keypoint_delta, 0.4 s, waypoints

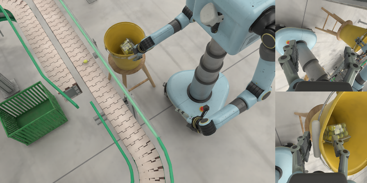R -111 1383 897, -43 87 25, -42 -43 79, 54. L 180 1331 440, -36 79 50, -67 -59 45, 104. Camera 2064, -5 91 41, 100 6 0

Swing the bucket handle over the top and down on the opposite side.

R502461490516517468482482532 L500500499501500501501500501
